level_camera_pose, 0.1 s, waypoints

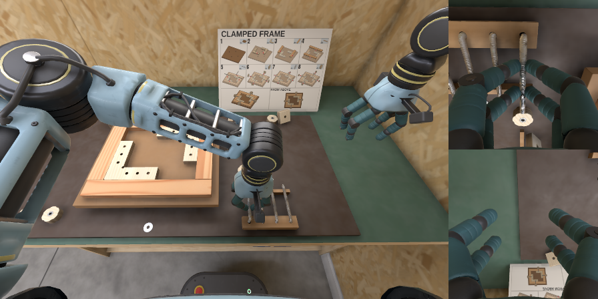R 340 333 319, -1 100 0, -100 -1 0, 57, tips 19 -36 131, 19 36 131, -19 36 131, -19 -36 131. L 63 466 194, 0 100 0, -100 0 -1, 2, tips 19 9 130, 19 -10 131, -19 -10 131, -19 9 131. Base. Head 0 52. Camera 529, 0 79 61, 100 0 0
R585583330499600500400499500057t500500500i500500500m500500500r500500500 L516617298500600500400500499002t500500500i500500500m500500500r500500500 B500500500 E500500

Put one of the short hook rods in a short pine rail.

Rt500499500 L511607300500600500400500500000t500490496i500517492m500515493r500485493 E504501
